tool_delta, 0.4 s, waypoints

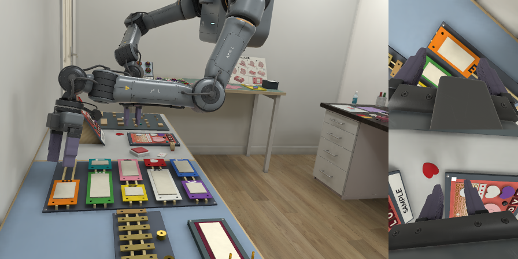R -229 395 1416, 0 100 0, 88 0 48, 39. L -314 349 830, -5 95 -32, -65 21 73, 94. Base. Camera 1276, 3 27 96, 100 -10 0

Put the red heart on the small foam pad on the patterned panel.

R518468502501500439500 L500500500 B500500500
